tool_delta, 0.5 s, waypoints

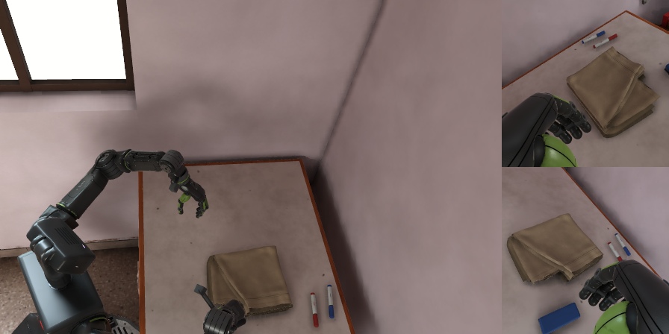R 77 1339 495, -28 96 7, 75 17 63, 45, tips 15 17 124, 21 77 125, 4 77 125, -12 77 121, -27 79 109. L -48 1353 876, -17 95 -27, -98 -18 -1, 46, tips 15 -16 124, 21 -77 125, 4 -77 125, -12 -78 122, -28 -79 109. Base. Camera 1673, 10 77 63, 99 -13 0

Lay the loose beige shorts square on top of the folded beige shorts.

R499496499501501501501t500500500i500501500m500500500l500501500 L499501499499499502501t500500500i500501501m500500500r500500500l500500500 B500500500
